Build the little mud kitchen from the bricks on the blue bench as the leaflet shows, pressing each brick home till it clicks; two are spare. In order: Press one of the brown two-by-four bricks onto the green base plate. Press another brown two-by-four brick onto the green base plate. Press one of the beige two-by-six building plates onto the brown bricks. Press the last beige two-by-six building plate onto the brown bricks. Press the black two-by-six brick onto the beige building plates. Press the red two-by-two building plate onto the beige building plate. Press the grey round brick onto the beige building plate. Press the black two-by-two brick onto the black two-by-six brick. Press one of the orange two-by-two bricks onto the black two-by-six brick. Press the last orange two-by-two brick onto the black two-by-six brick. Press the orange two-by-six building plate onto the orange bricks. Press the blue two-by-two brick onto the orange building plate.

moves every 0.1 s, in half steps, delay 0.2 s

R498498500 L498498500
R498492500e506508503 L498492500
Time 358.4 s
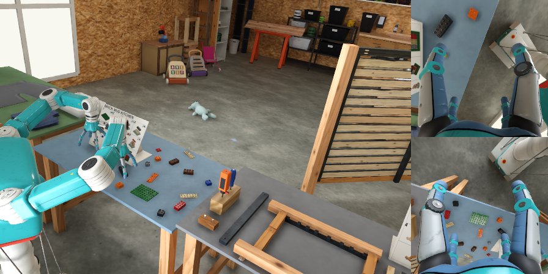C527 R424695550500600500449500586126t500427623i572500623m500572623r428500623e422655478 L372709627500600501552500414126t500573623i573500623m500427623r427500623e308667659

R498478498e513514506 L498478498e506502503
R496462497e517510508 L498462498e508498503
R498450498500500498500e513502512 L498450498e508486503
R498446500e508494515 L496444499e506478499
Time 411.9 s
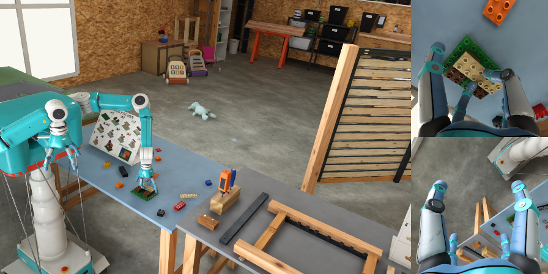C527 R376672520501600500555500584126t500427623i572500623m500572623r428500623e319651490 L444768618502600501556498583018t500517623i575500622m500485622r425500622e428665668

L497506504t500492497i505500497m500510496r494500497
L500500502t500498499i513500493m500503499r487500493
L498496502t500501500i515500491m500498500r480500487
L498494502t500502500i514500491m500497500
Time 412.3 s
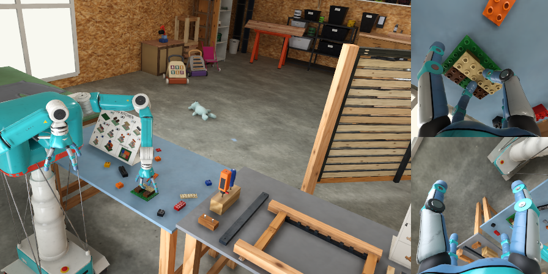C527 R377673520500600500555500584126t500427623i572500623m500572623r428500623e319651490 L444768618501600502556498583018t500516623i577500621m500485623r423500621e428665668

L498484500t500502500i510500492
L500472500i507500494
L500462500r498500498
L498462502
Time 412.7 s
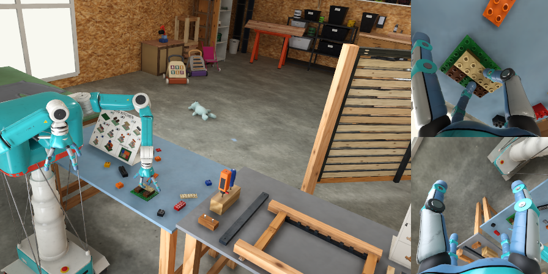C527 R377672520500600500555500584126t500427623i572500623m500572623r428500623e319651490 L444766618500600502556498583022t500518623i593500611m500482623r405500610e428664669

L498474502
hold
hold
L498498500
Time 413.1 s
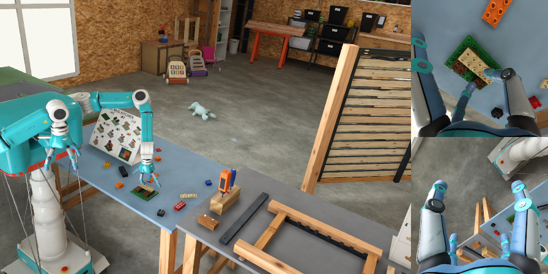C527 R377672520500600500555500584126t500427623i572500623m500572623r428500623e319651490 L444760618500600502556498583023t500518623i596500608m500482623r404500609e427660671

hold
hold
L498498500
hold
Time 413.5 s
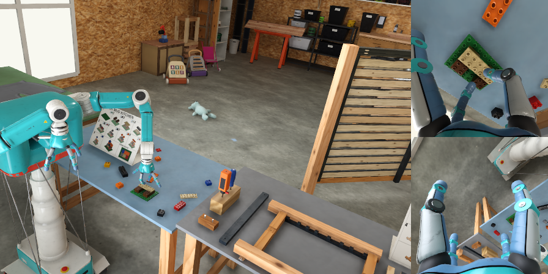C527 R377672520500600500555500584126t500427623i572500623m500572623r428500623e319651490 L444760618500600502556498583023t500518623i596500608m500482623r404500608e427660671

hold
hold
B504500499
B515500498
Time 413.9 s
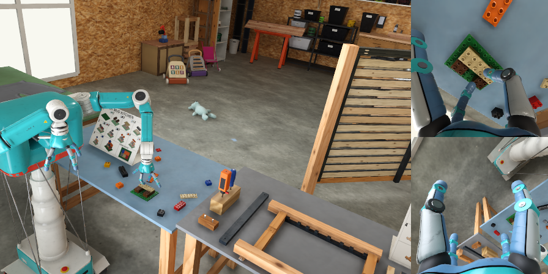C527 R377672520500600500555500584126t500427623i572500623m500572623r428500623e319651490 L444760618500600502556498583023t500518623i596500608m500482623r404500608e427660671

B529500497
B542500495
B550500493
B552499492
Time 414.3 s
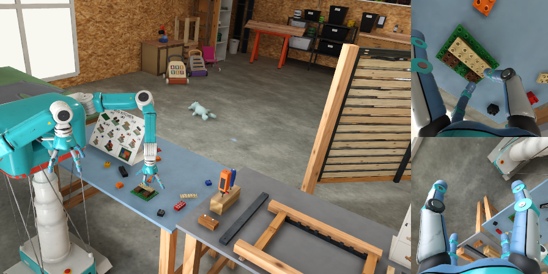C527 R384672515501600500555500584126t500427623i572500623m500572623r428500623e325651486 L451760613501600501556498583023t500518623i596500608m500482623r404500608e433660667

B549499493
B539499497
B526498501
hold
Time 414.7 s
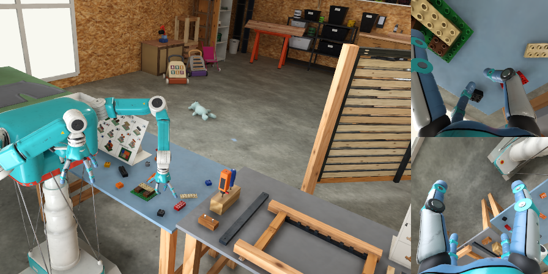C527 R400673501500600500557500582126t500427623i572500623m500572623r428500623e339651474 L470761598500600502558498582023t500518623i596500608m500482623r404500608e452660653

hold
L496496503500500500500
hold
hold
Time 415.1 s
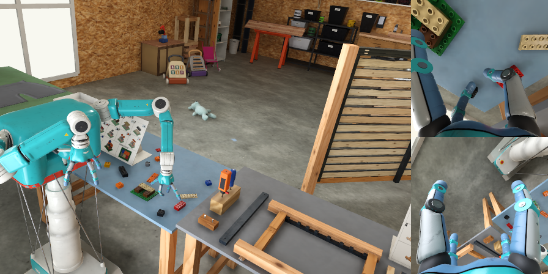C527 R403672500501600500557500582126t500427623i572500623m500572623r428500623e345651470 L473760596501600502558498582023t500518623i596500608m500482623r404500608e458660649

hold
hold
hold
hold
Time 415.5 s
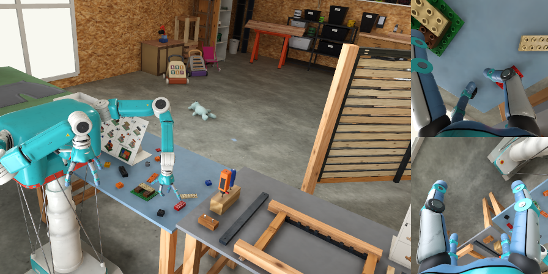C527 R404672500500600500557500582126t500427623i572500623m500572623r428500623e345651470 L473761596500600502558498582023t500518623i596500608m500482623r404500608e458660649

hold
L515494510500488500500 B500500500
L530492520500476500500
L541492526498470500500
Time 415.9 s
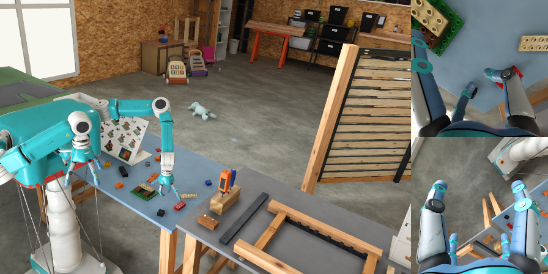C527 R404673499500600500557500582126t500427623i572500623m500572623r428500623e345651470 L473761596500600502557498582023t500518623i596500608m500482623r404500608e457660649

L545490526498466500500
L547490528498464500500
L545490526500466498500
L547490528500466498500
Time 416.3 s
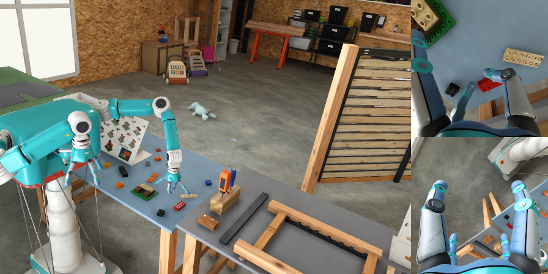C527 R404672499500600500557500582126t500427623i572500623m500572623r428500623e345651470 L483759602500600501536499593023t500518623i596500608m500482623r404500608e457661652

L547490528498464500500
L545490528498464500500
L545490526500466500500
L541492524500470500500
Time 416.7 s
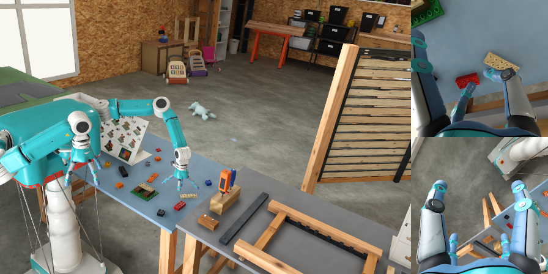C527 R404673499500600500557500582126t500427623i572500623m500572623r428500623e345651470 L493758608500600500510500600023t500518623i596500608m500482623r404500608e457662655

L536498521498474500500
L530506518498478500500
L524512515500480500500
L515520510500488498500
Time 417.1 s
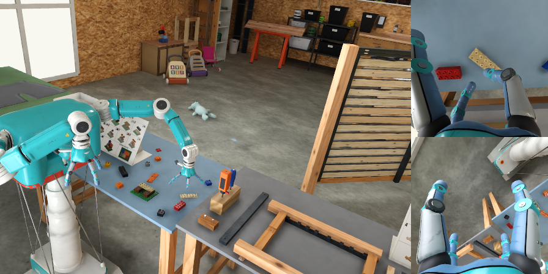C527 R404673499500600500557500582126t500427623i572500623m500572623r428500623e345651470 L502757613500600500488500599023t500518623i596500608m500482623r404500608e457664656

L507524505
L503514504
hold
hold
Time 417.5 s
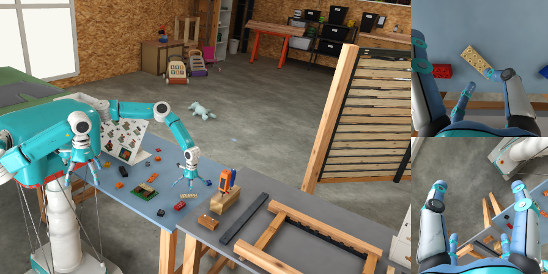C527 R404673499500600500557500582126t500427623i572500623m500572623r428500623e345651470 L505762614500600500481500598023t500518623i596500608m500482623r404500608e458668654

hold
hold
hold
hold
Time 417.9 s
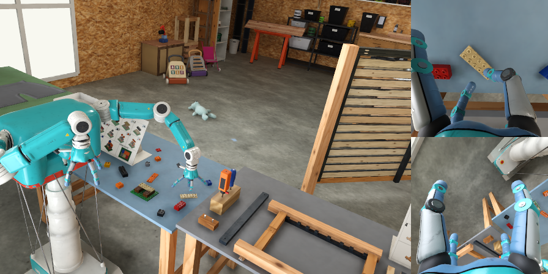C527 R404672499500600500557500582126t500427623i572500623m500572623r428500623e345651470 L505762615500600500481500598023t500518623i596500608m500482623r404500608e458669654

L500496500
hold
hold
hold
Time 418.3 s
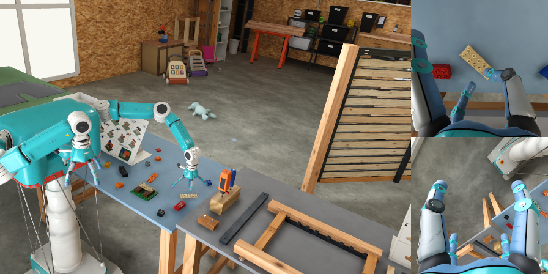C527 R404672499500600500557500582126t500427623i572500623m500572623r428500623e345651470 L505762615500600500481500598023t500518623i596500608m500482623r404500608e458669654

L498518502
L496538499500502500500
L496548499
L498544500500502500500
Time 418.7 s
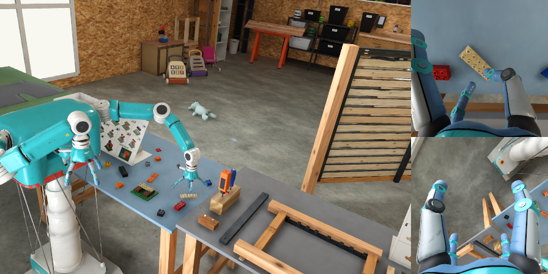C527 R404672499500600500557500582126t500427623i572500623m500572623r428500623e345651470 L505765615500600500481500598023t500518623i596500608m500482623r404500608e458670654

L498534502
L498522500
L500510500
hold
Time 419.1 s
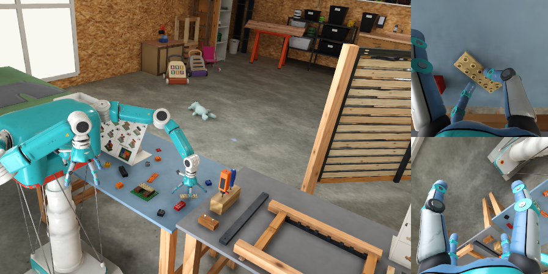C527 R404673499500600500557500582126t500427623i572500623m500572623r428500623e345651470 L505774614500600500482500598023t500518623i596500608m500482623r404500608e458677651

hold
Lt500496500m500504500
hold
Lt500495500m500505500
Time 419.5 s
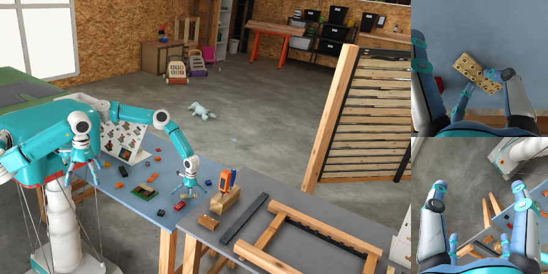C527 R404672499500600500557500582126t500427623i572500623m500572623r428500623e345651470 L505775614500600500482500598023t500518623i596500608m500482623r404500608e458678650

Lt500495500m500499500
Lt500498499m500503498
Lt500495497i499500502m500508496r502500502
Lt500492495i496500503m500514493r505500504
Li495500504m500514493
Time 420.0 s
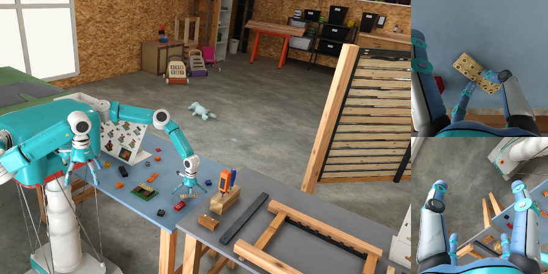C527 R404672499500600500557500582126t500427623i572500623m500572623r428500623e345651470 L505775614500600500482500598018t500515624i596500608m500483623r404500608e458678650

L498500502i495500504r505500504
L498492502i495500504r505500504
L498480502i495500504r505500504
L500462502i494500504r506500504
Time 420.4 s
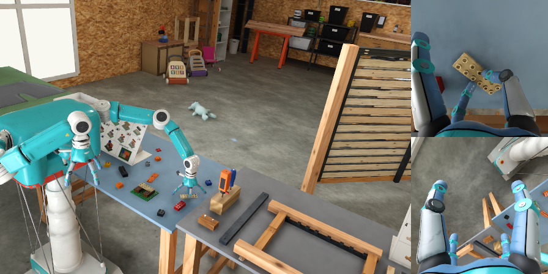C527 R404672499500600500557500582126t500427623i572500623m500572623r428500623e345651470 L505775614500600500482500598018t500515623i592500612m500484623r408500612e458678650

L498448502i494500504r506500504
L498440502i494500504r506500504
L500436500i494500503r506500503
L498444500i494500503r506500503
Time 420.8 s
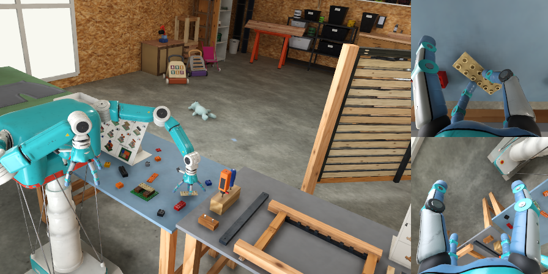C527 R404672499500600500557500582126t500427623i572500623m500572623r428500623e345651470 L504768614500600500482500598018t500515623i586500616m500484623r415500617e458673653

L498456502i494500503
L498474502i495500502r505500502
hold
hold
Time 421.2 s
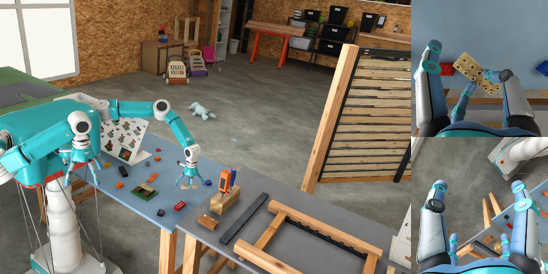C527 R404672499500600500557500582126t500427623i572500623m500572623r428500623e345651470 L504757614500600500482500598018t500515623i579500620m500484623r421500620e458666656

hold
hold
B499500500
B492500500
B479500501
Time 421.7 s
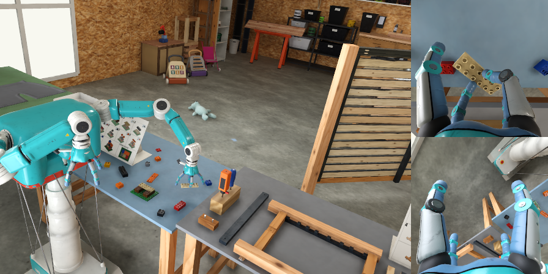C527 R404673499500600500557500582126t500427623i572500623m500572623r428500623e345651470 L505756614500600500482500598018t500515623i575500622m500484623r425500622e457665656

B466500502
B455500501
B447500503
B443500504
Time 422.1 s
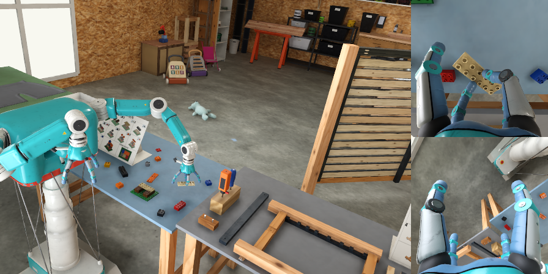C527 R398673505500600500556500583126t500427623i572500623m500572623r428500623e339651475 L497756620500600500481500598018t500515623i575500622m500484623r425500622e450665662

B443500504
B448501504
B457501505
B469501505
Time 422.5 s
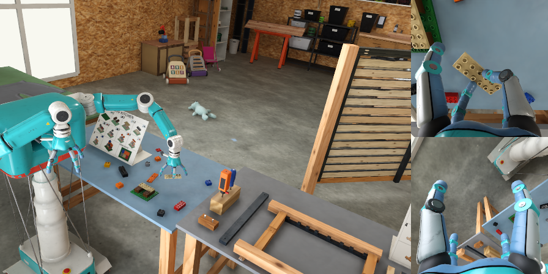C527 R378672519500600500555500583126t500427623i572500623m500572623r428500623e320651489 L477756635500600500481500598018t500515623i575500622m500484623r425500622e430665676

B484501505
hold
hold
hold
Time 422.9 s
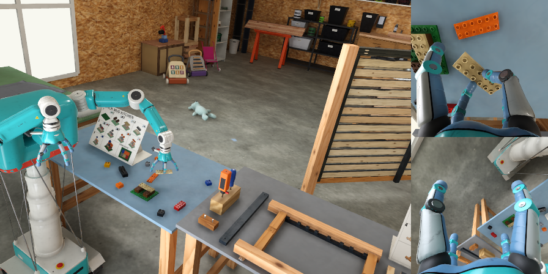C527 R367672527501600500555500583126t500427623i572500623m500572623r428500623e309651496 L466756643500600500480500598018t500515623i575500621m500484623r425500622e418665683

hold
hold
hold
hold
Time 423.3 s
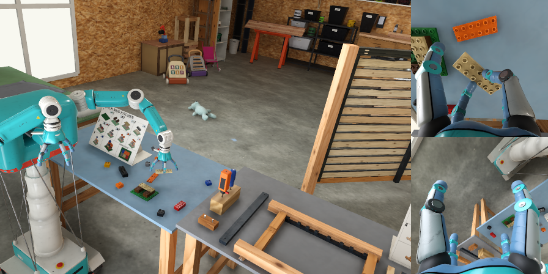C527 R367672527500600500554500584126t500427623i572500623m500572623r428500623e310651496 L465756644500600500480500598018t500515623i575500621m500484623r425500622e417665685

hold
L487498488500510500500 B500500500
L475500473500520500500
L467500461500526500500
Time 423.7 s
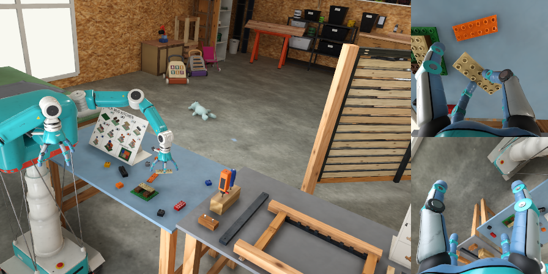C527 R368672527500600500555500584126t500427623i572500623m500572623r428500623e310651496 L466756644500600500480500598018t500515623i575500621m500484623r425500622e418665684

L463502457500532500500
L460502454500534500500
L460502454500534500500
L460502454498534500500
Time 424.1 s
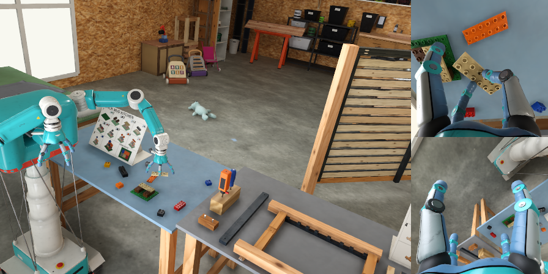C527 R368673527500600500555500584126t500427623i572500623m500572623r428500623e310651496 L459757636500600500498500600018t500515623i575500621m500484623r425500622e418665682

L460502454498534500500
L460502454500534500500
L460502454500532500500
L463504457500530500500
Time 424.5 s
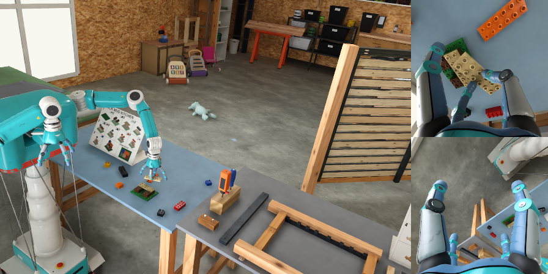C527 R368672527500600500554500584126t500427623i572500623m500572623r428500623e310651496 L451758626500600499524501597018t500515623i575500621m500484623r425500622e418664677

L467504461500528500500
L470506468500526500500
L477508473498520500500
L484516482498512500500
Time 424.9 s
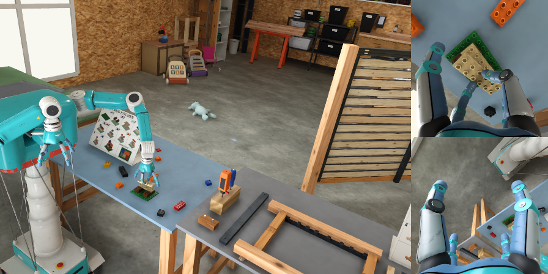C527 R368673527500600500554500584126t500427623i572500623m500572623r428500623e310651496 L443759616499600500546500589018t500515623i575500621m500484623r425500622e418665671

L489520490500506500500
L492512497
L498502500
hold
